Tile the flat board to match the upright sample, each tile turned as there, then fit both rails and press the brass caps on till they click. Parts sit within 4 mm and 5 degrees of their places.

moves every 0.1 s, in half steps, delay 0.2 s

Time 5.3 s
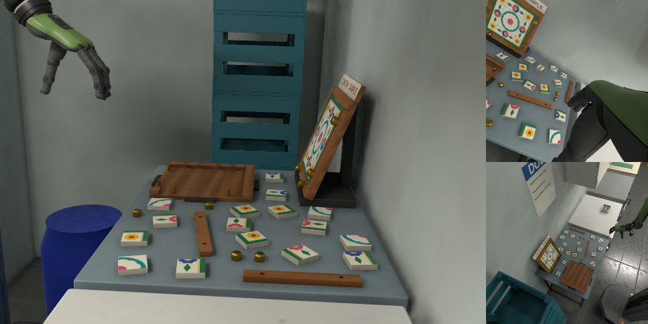C516 R422537480500600500599500485096t515488623i521606624m504606625r487607622e383425451

hold
Rm500498500
Ri498500500m500481499r500489501
Ri496500500m500456485r500458494
Ri495500500m502445462r502437467
Rm502458456r503449447
Ri498500500m502482469r502477457
Rr501496479
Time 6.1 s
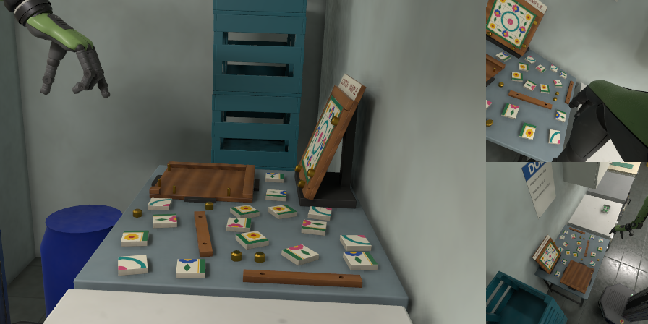C516 R422537480500600500599500485076t515488623i517605624m505553600r488551603e383425451

Rm500499494r500499493
Rm500500495r500500495
B500500497
B500500489
B500500478
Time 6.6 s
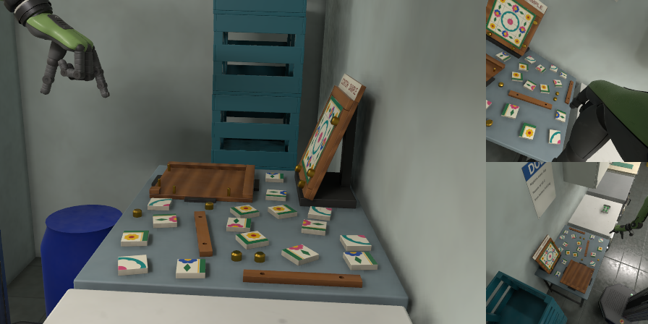C516 R422537480500600500599500485072t515488623i516605624m506544575r490540567e383425451

B500500466
B500500456
R496500498 B500500446
B500500438
B500500430
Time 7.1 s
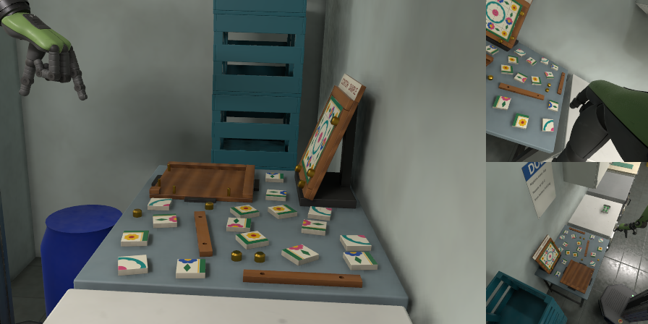C516 R413537471500600500597500475072t515488623i516605624m506544574r490540566e373425447

B500500425
R500500500 B500500420
B500500417
B500500415
R498500501 B500500415
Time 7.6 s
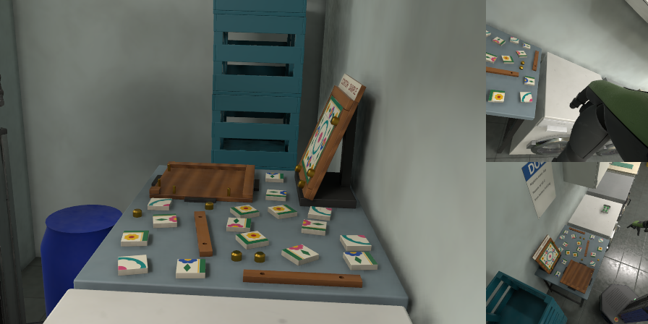C516 R387537452500600500587500451072t515488623i516605624m506544574r490540566e342425439

B500500416
B500500419
B500500425
B500500431
B500500438
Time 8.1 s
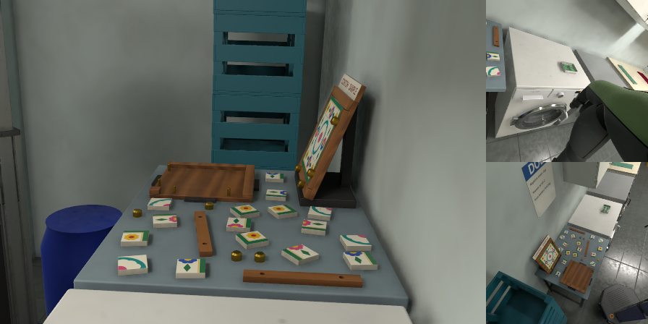C516 R351537440500600500569500427072t515488623i516605624m506544574r490540566e305425440

R503498500 B500500447
B500500457
R503500500 B500500467
B500500478
R504500501 B500500490
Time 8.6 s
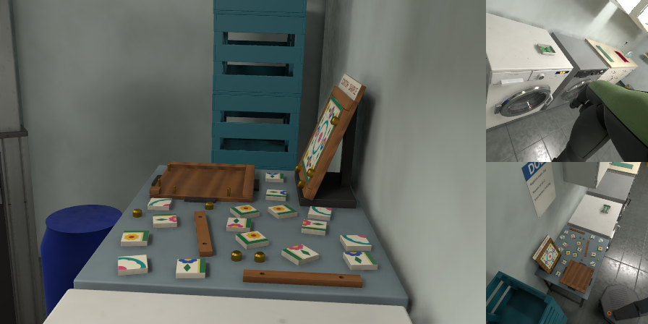C516 R327537438500600500553500415072t515488623i516605624m506544574r490540566e280425448

B505500498
B516500501
B530500501
B543500501
B553500501
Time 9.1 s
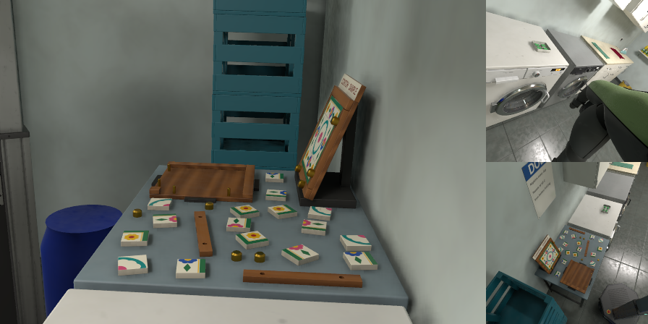C516 R326536436500600500551499414072t515488623i516605624m506544574r490540566e278425448

B561500501
B565500501
B567500501
B564500501
B559500501
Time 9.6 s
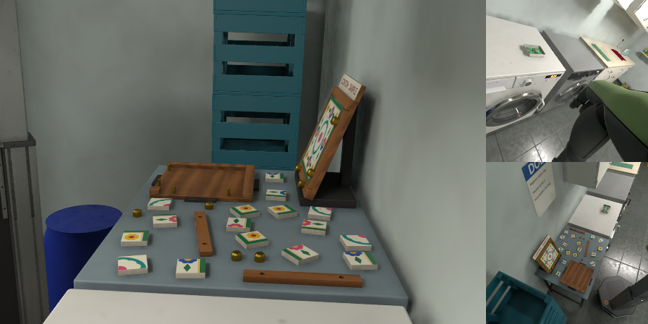C516 R342537410500600500551500414072t515488623i516605624m506544574r490540566e292425425

B551500500
B541500500
B527500500
B513500501
B503500503
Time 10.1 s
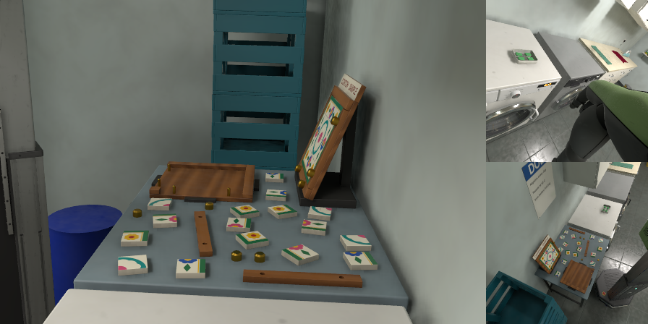C516 R356538386500600500551500414072t515488623i516605624m506544574r490540566e307425400

B499500509
B499500518
B500500527
R507502495 B500500535
B500500542
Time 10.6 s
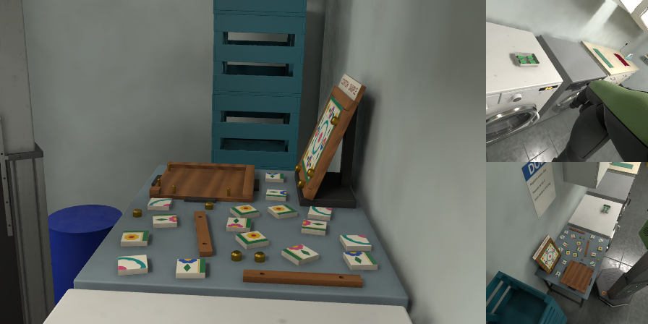C516 R360537386500600500554500416072t515488623i516605624m506544574r490540566e311425396

B500500550
R500498503 B500500556
B500500563
B500500568
B500500574
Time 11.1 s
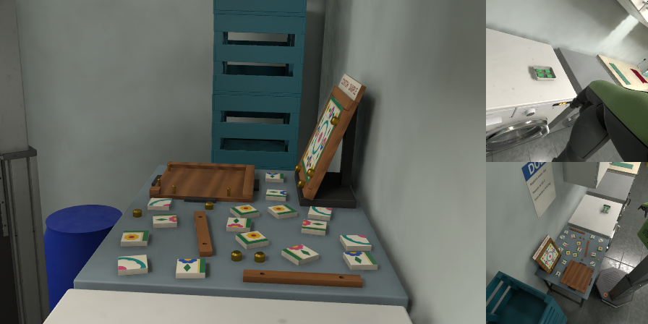C516 R381537387500600500568500426072t515488623i516605624m506544574r490540566e330425390

R503500500 B500500578
B500500582
B500500585
R501498502 B500500587
B500500588
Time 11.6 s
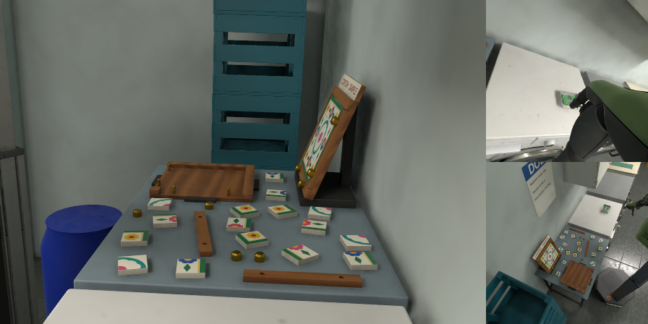C516 R414537397500600500585500447072t515488623i516605624m506544574r490540566e363425386

B500500589
B500500589
B500500588
B500500586
B500500584
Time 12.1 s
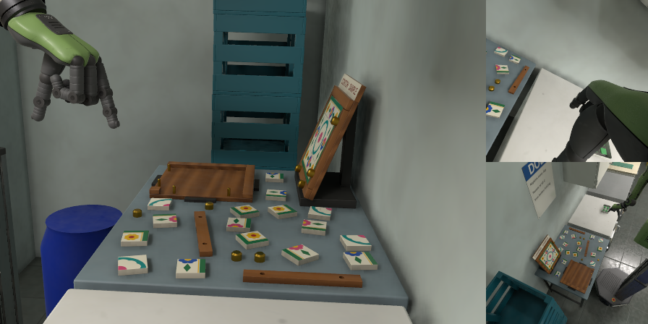C516 R446537420500600500597500476072t515488623i516605624m506544574r490540566e401424393

B500500580
B500500575
B500500570
B500500565
R498500500 B500500559
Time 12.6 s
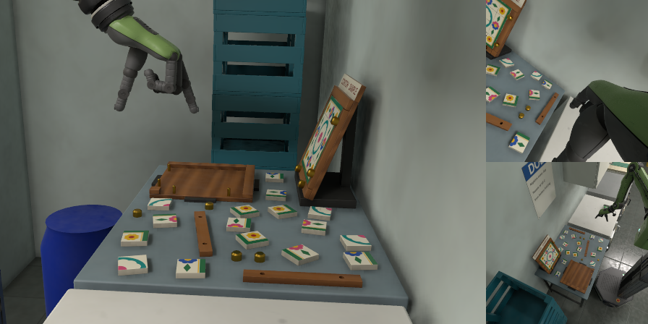C516 R468537447500600500600500504072t515488623i516605624m506544574r490540566e433424410

B500500552
B500500545
B500500537
B500500529
B500500521
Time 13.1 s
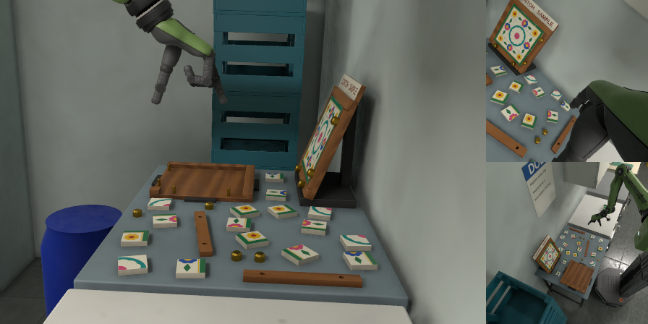C516 R478537469500600500597500523072t515488623i516605624m506544574r490540566e451425426

R499500497 B500500513
hold
hold
hold
hold
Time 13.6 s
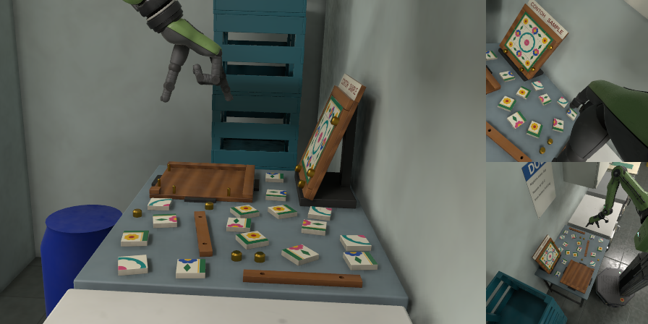C516 R480537475500600500596500529072t515488623i516605624m506544574r490540566e457425432

hold
hold
E490501
E467502
E435503
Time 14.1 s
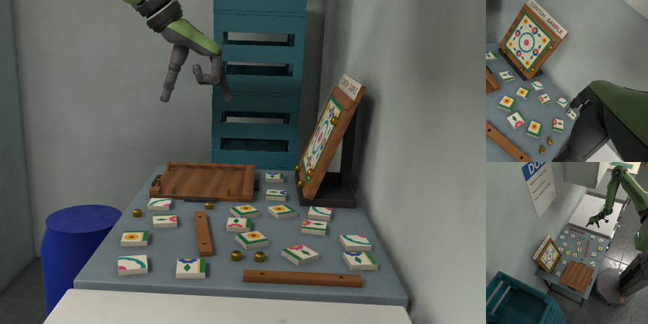C516 R480537475500600500596500528072t515488623i516605624m506544574r490540566e456425432

E401505
E372506
E353508
E344508
E348508
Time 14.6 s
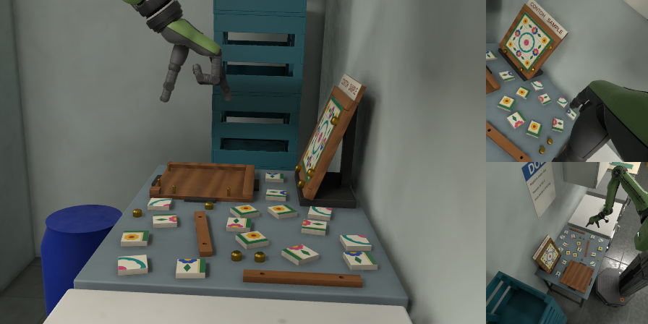C516 R480537475500600500596500528072t515488623i516605624m506544574r490540566e456425432

E363507
E390506
E425504
hold
hold
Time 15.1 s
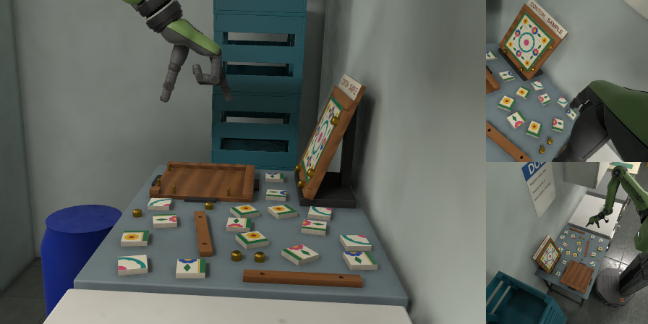C516 R480537475500600500596500528072t515488623i516605624m506544574r490540566e456425432

hold
hold
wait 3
R500502500
R500512500e500512500
R500526500e500528500
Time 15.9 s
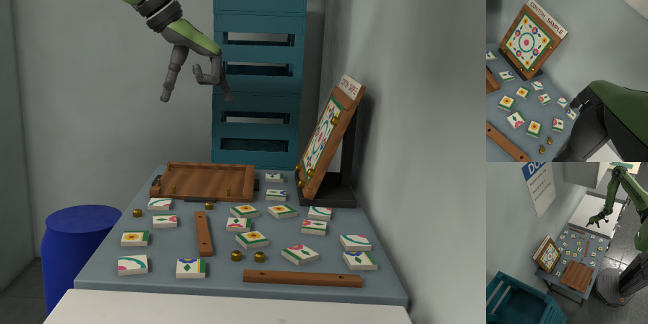C516 R480537475500600500596500528072t515488623i516605624m506544574r490540566e456425432

R499542501e502540504
R499552501e506546511
R501560501e510550515
R501556501e506548511
R499554501e505548507
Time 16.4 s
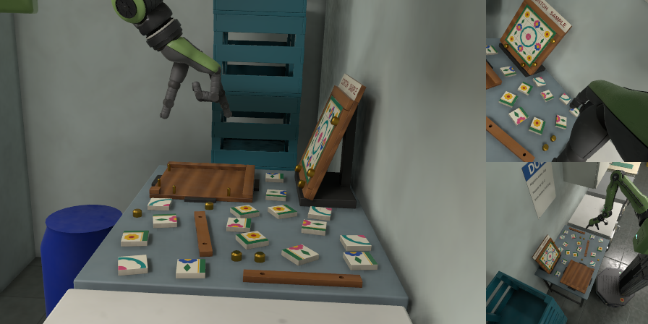C516 R480546475499600500596501528072t515488623i516605624m506544574r490540566e457432433

R499552501e503548503
R499548501e500548500
R500548500e499546499
R499550501e500548500
R500550500e501548501
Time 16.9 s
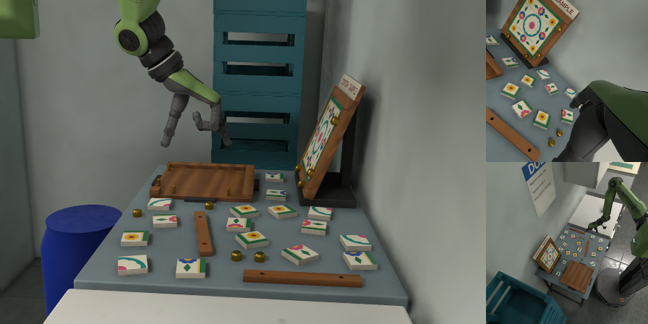C516 R480559475499600499596501528072t515488623i516605624m506544574r490540566e458445434

R500550503e501548501
R500546500e497546494
R499534501e490544485
R499520501e491526486
R500506500e497508494
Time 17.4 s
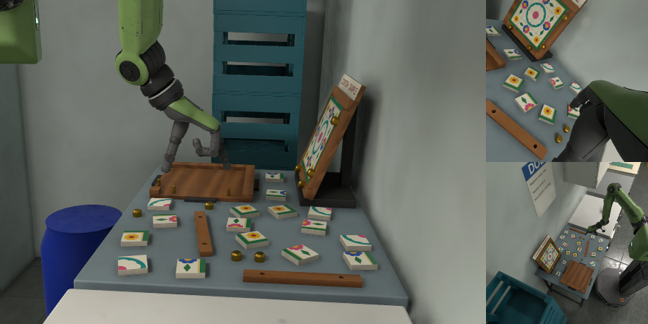C516 R480571475499600499596501528072t515488623i516605624m506544574r490540566e458457434

hold
hold
hold
hold
R481506479501502499500t500508501i500492501
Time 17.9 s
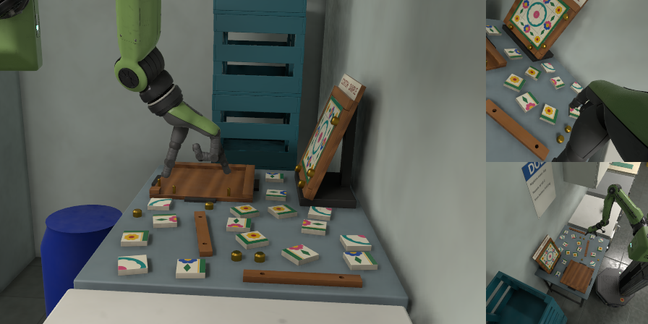C516 R480573475500600500596500528072t515488623i516605624m506544574r490540566e456461432

R463512463506502497500t500512501i500489501
R450516454508502494500t500512501
R447522457508504494500t500506500i500494500
R448528468507504493500t500503501i500495501
R450534478504506493500t500513501i500485501m500500498r500500498
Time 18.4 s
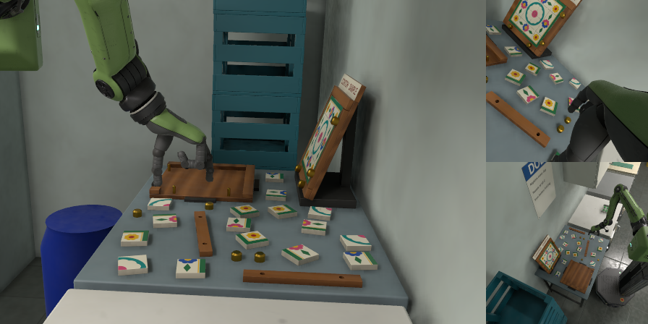C516 R473575468503600504596496527054t515500624i516595625m506544574r490540566e445471413

R451536488503506491500t500505500i500494500m501500500r500500499
R453540492501508493500t500512500i500489500m500500498r500500498
R456544497501508493500t500495499i500507499m500500501r500500501
R458546507500508494500
R461544521498510496500
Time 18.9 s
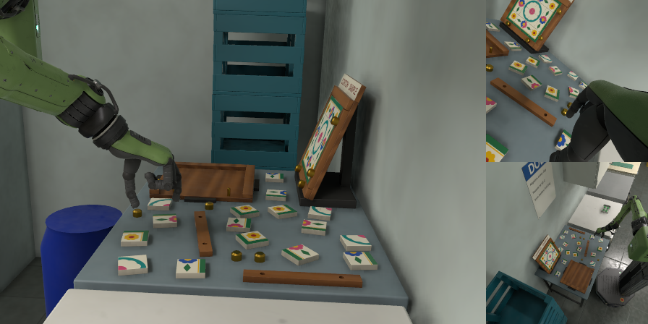C516 R461584464510599507597489521037t515511625i516582626m506544573r490540565e407506393

R464542532496510499500
R468540541494508503500
R474538549493508507500
R480536557495506512500
R485536566496502516500
